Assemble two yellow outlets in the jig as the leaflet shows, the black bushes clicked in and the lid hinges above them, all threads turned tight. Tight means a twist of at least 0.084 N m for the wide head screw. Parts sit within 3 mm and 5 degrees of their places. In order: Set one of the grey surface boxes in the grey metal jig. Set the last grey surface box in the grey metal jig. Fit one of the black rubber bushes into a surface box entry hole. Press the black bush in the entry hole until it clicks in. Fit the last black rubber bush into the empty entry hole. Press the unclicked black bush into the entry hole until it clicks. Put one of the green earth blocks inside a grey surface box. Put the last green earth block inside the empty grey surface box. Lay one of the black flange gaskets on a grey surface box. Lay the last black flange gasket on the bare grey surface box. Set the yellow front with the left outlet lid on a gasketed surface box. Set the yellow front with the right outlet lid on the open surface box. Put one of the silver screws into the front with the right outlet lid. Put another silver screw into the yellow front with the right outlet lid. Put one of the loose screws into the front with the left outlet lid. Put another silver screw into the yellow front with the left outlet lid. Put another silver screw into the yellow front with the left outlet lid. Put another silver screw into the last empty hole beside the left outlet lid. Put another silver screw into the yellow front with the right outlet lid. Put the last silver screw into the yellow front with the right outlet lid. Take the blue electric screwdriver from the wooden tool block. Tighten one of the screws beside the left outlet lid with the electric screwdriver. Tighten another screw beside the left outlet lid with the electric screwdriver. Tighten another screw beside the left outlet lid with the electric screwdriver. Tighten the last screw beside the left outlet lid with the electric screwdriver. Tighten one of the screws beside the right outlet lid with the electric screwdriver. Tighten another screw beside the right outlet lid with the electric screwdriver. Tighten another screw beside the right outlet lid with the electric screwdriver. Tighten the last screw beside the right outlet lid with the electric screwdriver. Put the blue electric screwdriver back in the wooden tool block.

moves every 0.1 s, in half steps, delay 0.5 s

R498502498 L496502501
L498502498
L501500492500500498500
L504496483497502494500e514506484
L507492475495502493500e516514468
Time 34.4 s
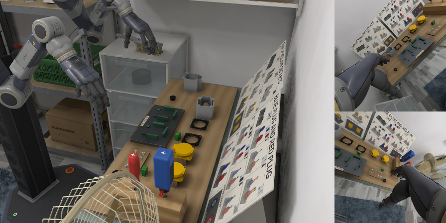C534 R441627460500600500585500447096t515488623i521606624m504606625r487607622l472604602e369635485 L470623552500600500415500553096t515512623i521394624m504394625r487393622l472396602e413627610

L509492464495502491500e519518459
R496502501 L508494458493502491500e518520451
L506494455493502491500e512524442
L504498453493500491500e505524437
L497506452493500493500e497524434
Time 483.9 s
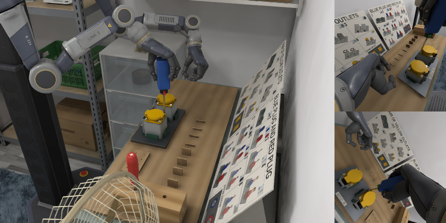C534 R497624491506598481598497517037t522521625i520572626m503573625r487572621l472567609e405611467 L521651534461587469438500578006t518468607i518438608m506456574r490460566l478461559e450606579

R497502499499500498500t495514497
hold
Rt496517496
Rt496518496i500491498m501493498
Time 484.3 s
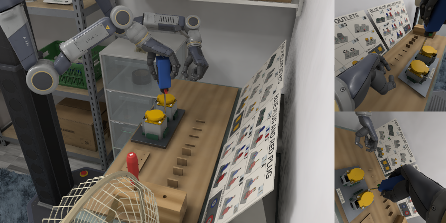C534 R497623491508598482597497524037t520520625i520572626m504573625r487572621l472567609e405612466 L521651534461587469438500578006t518468607i518438608m506456574r490460566l478461559e450606579

R498496501t496519496
R496486501t497520495i500490498m500492498
R496474499t497520495
R494474489500510500500
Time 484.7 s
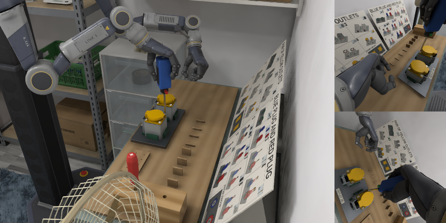C534 R497623491509598481597496524038t518520625i521572625m504573625r487573621l472567609e404612466 L521651534461587469438500578006t518468607i518438608m506456574r490460566l478461559e450606579

R494480481501524502500
R493488477499530503500
R494492475498534501500t497519495i500491498
R493496473500536500500
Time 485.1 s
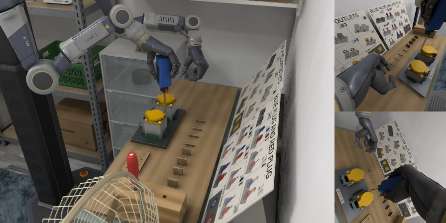C534 R497620490509598481597496523038t517520625i521572625m504574625r487574621l472567609e406611466 L521651534461587469438500578006t518468607i518438608m506456574r490460566l478461559e450606579

R491498473500534500500
R491498473500534500500t497522495i500490498
R492498475500534500500t497524494i500489498m501491497
R494504481500524500500
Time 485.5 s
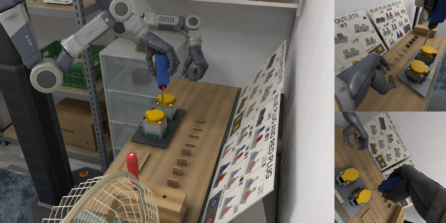C534 R496617486504598480600497503038t516520625i521572625m504574625r487574621l472567609e408611467 L521651534461587469438500578006t518468607i518438608m506456574r490460566l478461559e450606579

R496512487498514501500
R496512493498508501500t498523494
R495506497t498522495i500490498
Rt498521495i500491498
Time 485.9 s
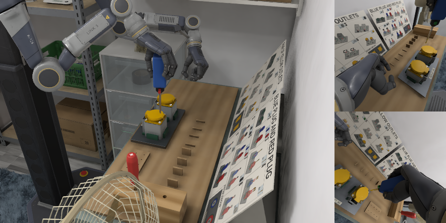C534 R494617480498598480597497476038t515520625i521571625m504574625r487574621l472567609e410610468 L521651534461587469438500578006t518468607i518438608m506456574r490460566l478461559e450606579

R497500499m500492497
R497500499500502500500t498520496
hold
hold
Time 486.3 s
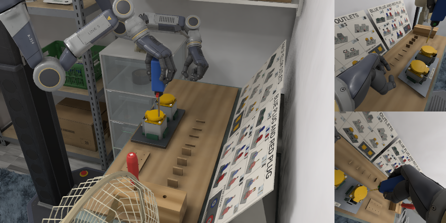C534 R494619478496598480595497469038t515520625i521571626m505574625r487574621l472567609e409610468 L521651534461587469438500578006t518468607i518438608m506456574r490460566l478461559e450606579

R498508501501500497500
R496516501
R494518502501500497500t499520496i499492498m500492498
R496516501t499519496
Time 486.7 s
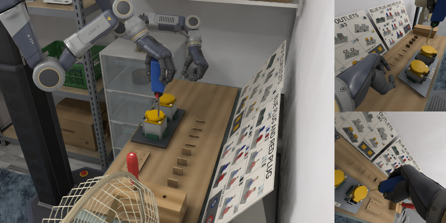C534 R494619478496598480595497468038t515519625i521571626m504574625r487574621l472567609e409610468 L521651534461587469438500578006t518468607i518438608m506456574r490460566l478461559e450606579

R497514499
R497512499
R497510499
R498510501
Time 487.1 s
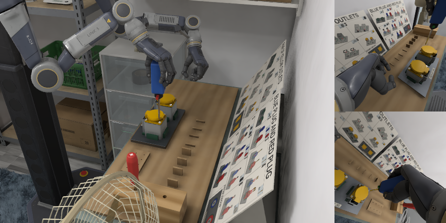C534 R494622479498598481595496468038t515519625i521571626m504574625r487574621l472567609e407611468 L521651534461587469438500578006t518468607i518438608m506456574r490460566l478461559e450606579

R496510501
R496514499
R496514499500498500500
hold
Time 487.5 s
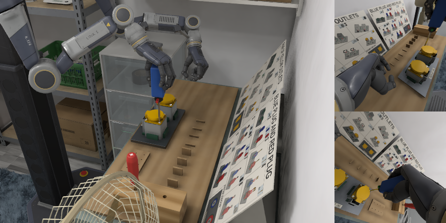C534 R494625479498598481595496468038t515519625i520571625m504574625r487574621l472567609e405612468 L521651534461587469438500578006t518468607i518438608m506456574r490460566l478461559e450606579

Rt500521495
Rt501522495
Rt502523494i500492498
Rt503524494i500491498m500491497
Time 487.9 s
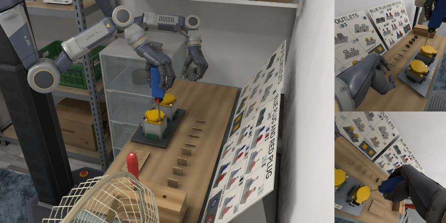C534 R494625479499598481595495469038t514519625i520571625m504574625r487574621l472567609e405612468 L521651534461587469438500578006t518468607i518438608m506456574r490460566l478461559e451606579

Rt504525494
Rt506528493i500491498
Rt509529493m499490497r500495499
Rt512529493i500493498r500495499
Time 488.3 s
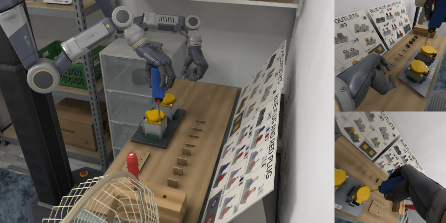C534 R494625479499598481595495470038t511519624i520570625m504574625r487575621l472567609e405612468 L521651534461587469438500578006t518468607i518438608m506456574r490460566l478461559e451606579

Rt515528494i500495499m499491498r500497500
Rt516526495i500497499m499492498
R497506497t517524496r500496500
R497502497503504501500t517523496i500498500
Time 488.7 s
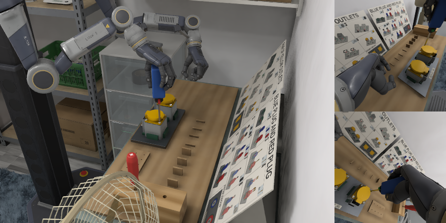C534 R494625479499598480596495471038t506517624i520567625m504574625r488576621l472567609e404612468 L521651534461587469438500578006t518468607i518438608m506456574r490460566l478461559e451606579

R495498497502492499500m499492498
R493494498502480499500t516523496
R493494498502474499500t514522496
R495494497503474497500t512521496i499496499m499493498
R496494499501472497500t509519496r500497499
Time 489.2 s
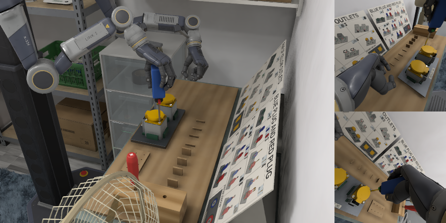C534 R494625479499598480596495472039t507517624i521568625m504574625r488577621l472567609e405612468 L521651534461587469438500578006t518468607i518438608m506456574r490460566l478461559e451606579

R496494499501472497500t507518496m500493498
R496492499501472497500t506519496i500492498
R496492499499470498500t503522495i500490498m500492498r500498500
R495494497499472498500t501524494i500488497r500498500
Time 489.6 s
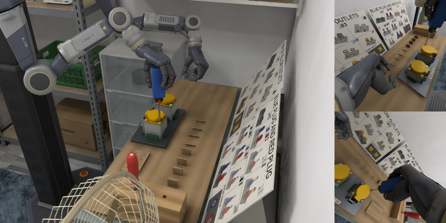C534 R493625479502598481600496492039t516519625i521571626m504574625r487575622l472567609e400613467 L521651534461587469438500578006t518468607i518438608m506456574r490460566l478461559e450607579

R495496497501478497500t499524494i500487497m500492498r500498500
R496498499500486500500t497522494r500498500
R496500499500492500500t496521495i500488498
R496500501500496500500t495520495r501498500
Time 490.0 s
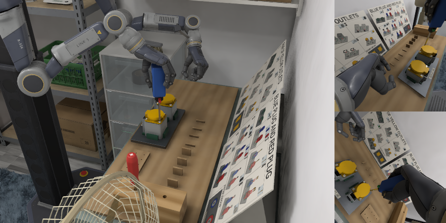C534 R493624479507598482599496513038t521520625i520572626m504573625r487573621l472567609e398613466 L521651534461587469438500578006t518468607i518438608m506456574r490460566l478461559e450606579

R498500501500498500500t495519496i500489498m501493498
R498500501t496518496i500490498
Rt496516497i500491498
Rt496514497i500493498m500494498
